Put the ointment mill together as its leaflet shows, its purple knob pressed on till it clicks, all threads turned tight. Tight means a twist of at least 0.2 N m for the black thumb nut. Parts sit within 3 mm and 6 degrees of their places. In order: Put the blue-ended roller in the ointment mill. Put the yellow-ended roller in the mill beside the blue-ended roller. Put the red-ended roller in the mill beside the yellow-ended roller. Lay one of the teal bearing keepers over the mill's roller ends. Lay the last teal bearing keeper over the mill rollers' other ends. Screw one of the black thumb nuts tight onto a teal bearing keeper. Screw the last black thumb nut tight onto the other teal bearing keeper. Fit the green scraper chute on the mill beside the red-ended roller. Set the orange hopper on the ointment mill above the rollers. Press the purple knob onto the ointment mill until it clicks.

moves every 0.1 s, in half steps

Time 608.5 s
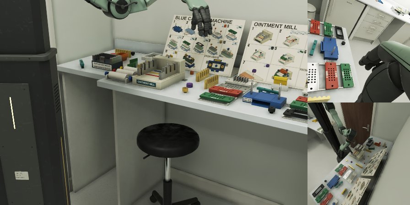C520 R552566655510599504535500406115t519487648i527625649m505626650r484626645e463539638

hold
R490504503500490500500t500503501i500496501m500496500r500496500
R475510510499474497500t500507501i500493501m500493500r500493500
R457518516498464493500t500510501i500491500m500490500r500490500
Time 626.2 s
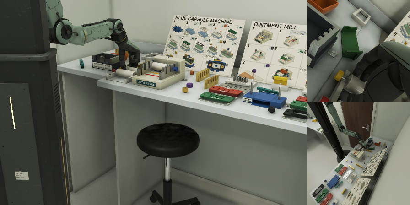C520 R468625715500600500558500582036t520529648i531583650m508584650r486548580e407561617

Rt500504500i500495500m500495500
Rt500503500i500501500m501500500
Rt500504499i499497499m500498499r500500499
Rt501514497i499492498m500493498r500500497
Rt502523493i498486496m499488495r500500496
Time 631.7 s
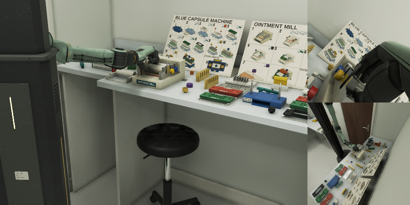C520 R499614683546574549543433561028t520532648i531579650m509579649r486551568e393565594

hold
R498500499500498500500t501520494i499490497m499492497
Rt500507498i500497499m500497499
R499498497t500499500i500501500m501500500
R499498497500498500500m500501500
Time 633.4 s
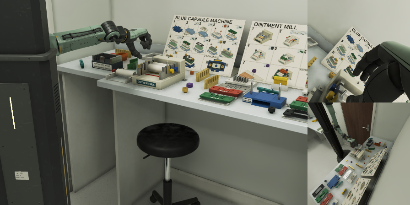C520 R488595680538583541547444568043t520525649i531587650m509587650r486548579e383565588

R453480527481498516500
R435494541479500520500
R416512556478498524500
R422544558477498526500
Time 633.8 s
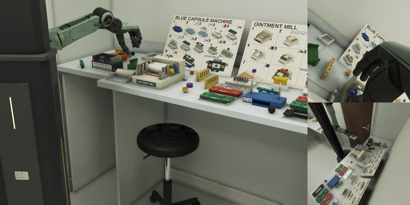C520 R473594688524593527554465576043t520525649i531587650m509587650r486548580e386565588

R446574550478498524500
R474580535485498518500
R494566521491498512500
R501540509496498505500
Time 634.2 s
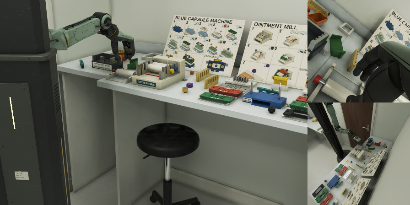C520 R465610696510598514557482580043t520525649i531587650m509587650r486548580e392565594

hold
hold
hold
hold
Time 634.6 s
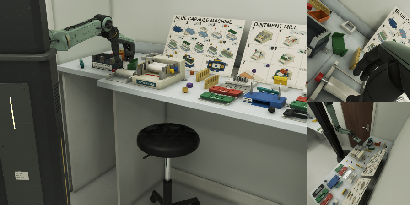C520 R465611696510598514557483581043t520525649i531587650m509587650r486548580e392565594

hold
hold
R503500499
hold
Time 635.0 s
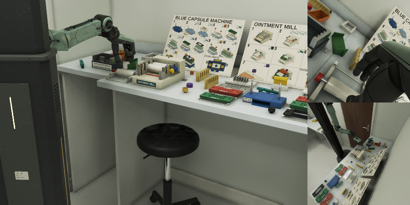C520 R465611696510598514557483581043t520525649i531587650m509587650r486548580e392565594

hold
R501518503
R502536507500498500500
R502544507
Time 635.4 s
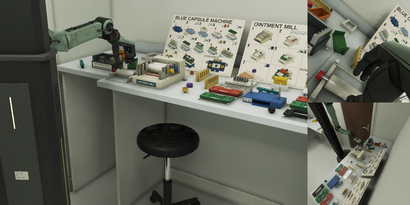C520 R465615697510598514556483581043t520525649i531587650m509587650r486548580e392565595

R502546507500498500500
R502544505
R504534506
R503518503
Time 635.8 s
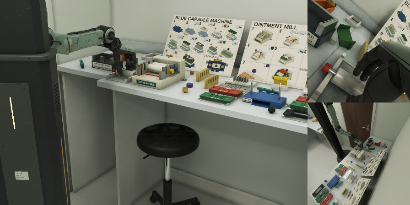C520 R466624698510599514555483582043t520525649i531587650m509587650r486548580e394565596

hold
hold
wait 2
Rt499502500i500498500m500499500
Rt499505500i500495500m500496500
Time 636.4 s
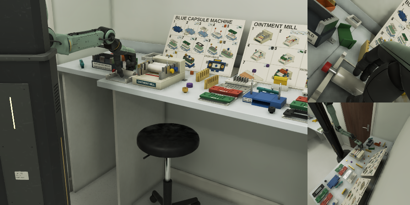C520 R466625698510598514555483581043t520525649i531587650m509587650r486548580e394565597

Rm500496500
Rt500504500i500495500m500495500
Rt500504500i500495500m500496500
Rt500504500i499500500m500495500
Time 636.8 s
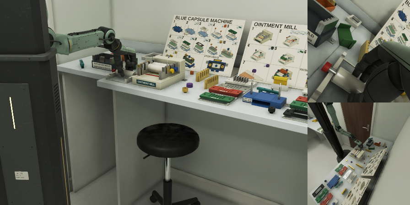C520 R466625698510598514555483581032t519530649i531581650m509581650r486548580e394565597

Rt500499500i499499500m499500500
Rt501508498i499495499m499497499r500501499
Rt502518495i499490498m499492497r500500496
Rt502525493i499487497m500488496
Rr500500496
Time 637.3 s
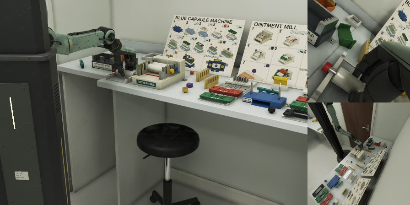C520 R466625698510598514555483581028t520533648i531580650m508580650r486548576e394565597

Rt502524493i499487496m500488496r500500497
Rr500500497
Rr500501497
Rr500501497
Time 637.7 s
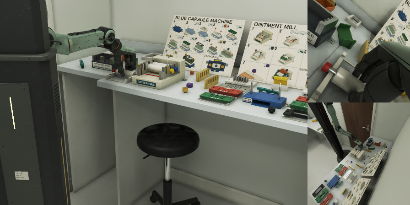C520 R466625698510598514556483581028t520533648i531579650m509579650r486549572e394565597

R498496499
R500476500r500501497
R501448498
R504416495506500496500
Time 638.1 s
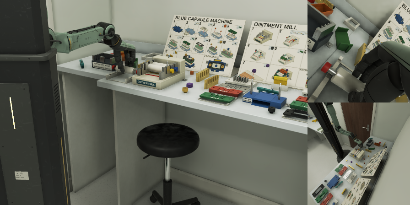C520 R466618698510598515555482581028t520533648i531579650m509579650r486550569e393565596

R511396487512500492500r500502498
R527392474515500489500
R546404458517502485500
R567432442517502483500
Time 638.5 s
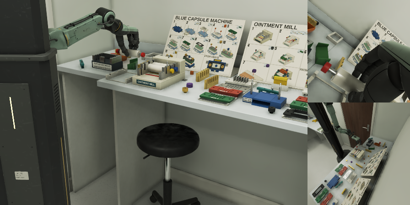C520 R474596692520594526553467578028t519533648i531579650m509579650r486552567e390565592

R580462432519502484500
R573486438521502485500
R558500450521500485500
R546508458521500485500
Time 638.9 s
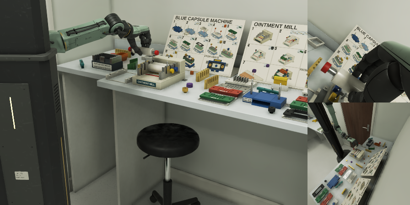C520 R489593680530586541549449571028t519532648i531579650m509579650r486552567e387565590

R540510462520502486500
R537516465520502488500
R536522467517500489500
R532526474513500490500
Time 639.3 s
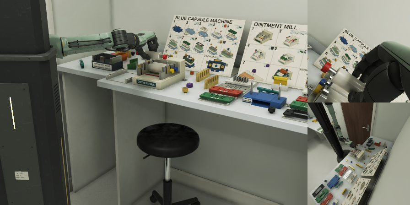C520 R498597672538577552544436563028t519532648i531579650m509579650r486552567e387565591

R522530483509502493500
R510526491
hold
R499500497
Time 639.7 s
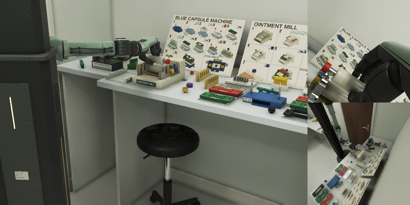C520 R500601671540574554543433561028t519532648i531579650m509579650r486552567e388565592

hold
hold
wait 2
R497498501
hold
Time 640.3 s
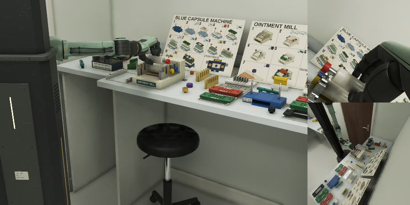C520 R500601671540575553543433561028t519532648i531579650m509579650r486552567e388565592

hold
hold
R500504500500498500500
R500510500
R500516500
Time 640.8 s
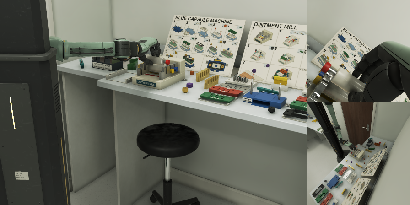C520 R500602671539575554543434561028t519532648i531579650m509579650r486552567e388565592

R500520500
R500524500
R500528500
R500530500
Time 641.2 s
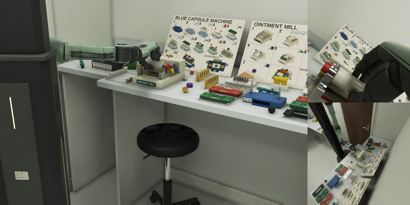C520 R500608671539575554543433561028t519532648i531579650m509579650r486552567e390565592

R498530499
R498526499
R499522497
hold
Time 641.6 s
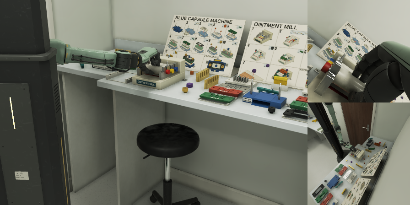C520 R500614671539575554543433561028t519532648i531579650m509579650r486552567e391565593

R500502500
hold
hold
R498500499t502519495i498491497m499491496
R498500499500498500500t501506499i499497499m500497499
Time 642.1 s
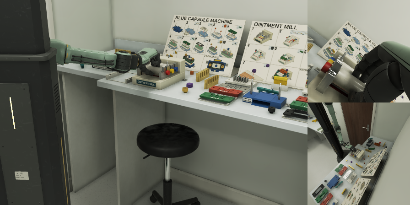C520 R500614671539575554543433561028t519532648i531579650m508579650r486552567e392565593

R498498499t500499500i501500500m500501500
R499498497500498500500i501500500
R499498497i500501500m500501500
R497496497t500499500m500501500
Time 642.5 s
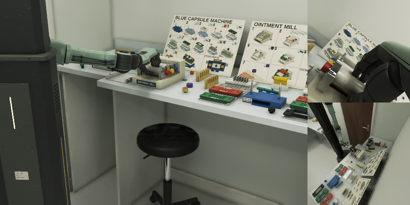C520 R500614671538575554542433562032t520530649i532581650m509581650r486552567e392565593

R490482487t500497500i500503500m500503500
R483466478t500495500i500505500m500505500r500498504
R483448478493494497500t500496500r500497507
R486434486481486493500t500498500r500497508
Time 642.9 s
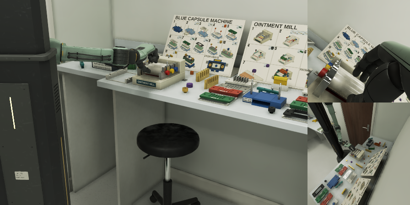C520 R497607667538575553540434564040t519526649i531586650m509586650r486550571e387565591

R493440497468470490500r500499507
R500454506456458487500r500500505
R506462513451450488500r500500504
R505466519452448492500
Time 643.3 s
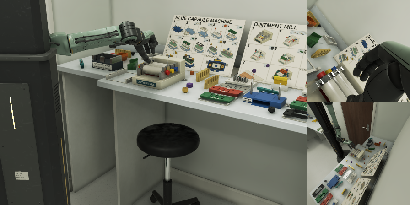C520 R496596667533586539513455588042t519526649i531586650m509586650r486549579e395565594

R505470526455448495500
R505472532458448499500
R506478534465454502500
R506486534476464501500
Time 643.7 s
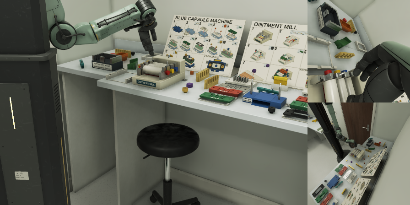C520 R497591672524595521477485596042t519526649i531586650m509586650r486549580e417561602

R501492524487480501500
R499496508
hold
hold
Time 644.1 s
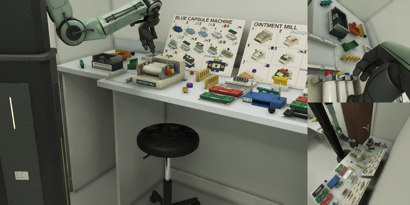C520 R497590675522596517469490595042t519526649i531586650m509586650r486549580e422559606

hold
B502500505
B505500514
B508500524
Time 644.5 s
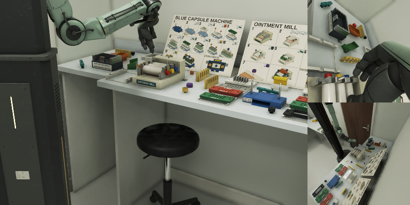C520 R495590677521596518467490594042t519526649i531586650m509586650r486549580e422559607

R498500506 B511500533
B513501541
B516501548
R497500501 B518501553
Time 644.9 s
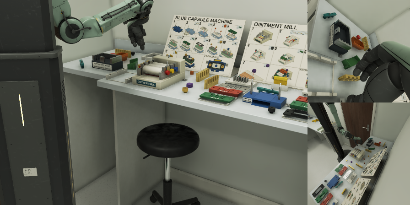C520 R482590696519596520456490589042t519526649i531586650m509586650r486549580e417559617

B520501558
B521501562
B521501564
B521501564
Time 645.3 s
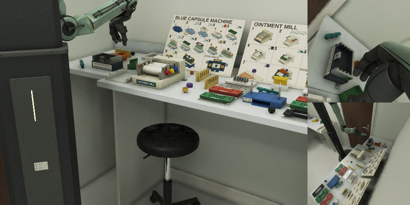C520 R457591720515596523441490580042t519526649i531586650m509586650r486549580e408559630

B521501562
B520501559
B519501556
B517501551
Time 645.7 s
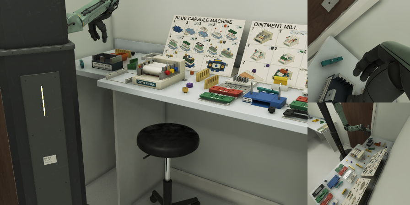C520 R428591739511596526427490568042t519526649i531586650m509586650r486549580e397559641

B515501543
B512501535
B509501526
R503500497 B506500517
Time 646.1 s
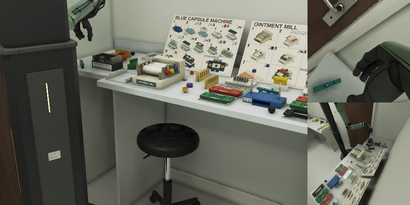C520 R409591747508596527420490559042t519526649i531586650m509586650r486549580e389559647

R505500498 B502500508
hold
R503498499
hold
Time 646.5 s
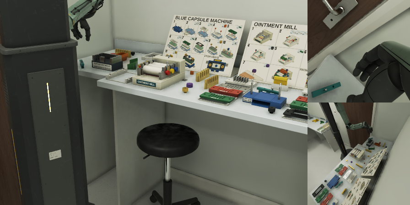C520 R407590748507596527419490558042t519526649i531586650m509586650r486549580e388559648

hold
hold
R492514499498486499500t500503500i499497500m500497500
R486530497497470497500t500505500i499495500m500495500
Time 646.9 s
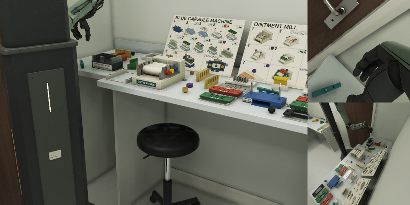C520 R407591748507596527418490557041t519526649i531586650m509586650r486549580e389559649

R485538499496454494500i500495500m500495500
R488540504496442494500t500504500i500496500m500496500
R491542507496436494500t500505499m499497499r500500499
R493542508496436494500t500499500m500499500r501500500
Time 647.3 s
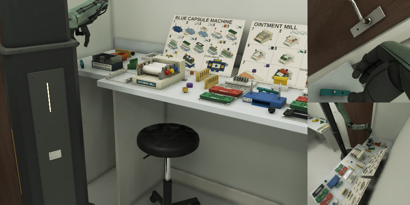C520 R404601748500597526401496516029t520532648i531580650m508580650r486549580e393554659

R495540507498440495500t500501500i500499500m500499500r501500500
R497538507500446496500t501509498i500495499m500495499r500500498
R497536507500460496500t500500501i501500500m500501500r499500500
R497532507500476496500i500501500m500502500
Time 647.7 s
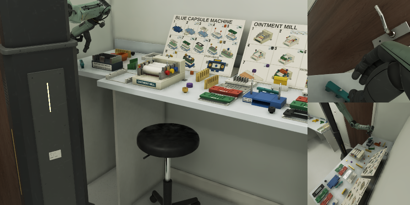C520 R403610750494597523403499477021t520537648i531577649m508577649r487549578e397546672

R499518504501490498500t499496501
Rt500499500i500501500
R500498500
hold
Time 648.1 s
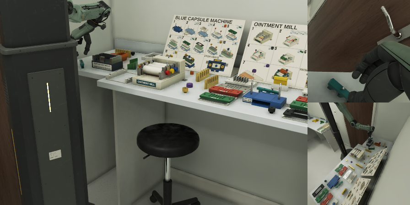C520 R402612750493597523404500472028t519533649i531579650m508580650r486549579e398545674

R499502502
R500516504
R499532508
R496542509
